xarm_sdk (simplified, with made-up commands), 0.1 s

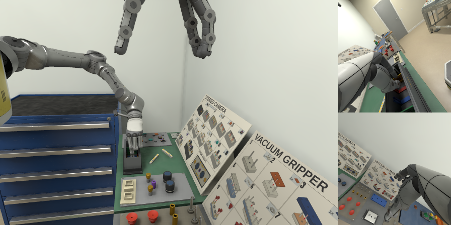R 568 -336 499, 0 0 -100, 100 0 0, 104, tips 9 -10 133, 25 112 135, 7 113 135, -11 113 131. L 528 131 50, 1 -22 -97, 0 97 -22, 2, tips 16 -37 134, 17 -63 135, 7 -47 80, -11 -43 71. Base. Camera 516 -672 509, 19 93 -32, 98 -19 4
right.set_servo_cartesian([568.1, -335.9, 498.6, -179.9, 0.0, 90.0])
right.set_gripper_position(850)
right.move_thumb(8.8, -10.0, 133.1)
right.move_index(24.9, 112.3, 134.9)
right.move_middle(6.5, 112.7, 135.3)
right.move_ring(-11.4, 113.1, 131.3)
left.set_servo_cartesian([527.9, 130.6, 50.4, -167.1, 0.4, -179.8])
left.set_gripper_position(16)
left.move_thumb(16.3, -37.0, 133.9)
left.move_index(17.0, -63.2, 135.2)
left.move_middle(6.8, -47.2, 79.7)
left.move_ring(-10.7, -43.4, 71.0)
base.move(0.0, 0.0, 0.0)

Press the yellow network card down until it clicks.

right.set_servo_cartesian([569.3, -335.8, 498.6, -179.8, 0.0, 90.0])
left.set_servo_cartesian([528.1, 131.7, 47.1, -167.9, 0.2, -179.7])
left.set_gripper_position(27)
left.move_thumb(16.1, -37.8, 134.0)
left.move_index(16.0, -65.8, 136.2)
left.move_middle(6.7, -47.2, 79.9)
left.move_ring(-10.7, -43.2, 70.7)
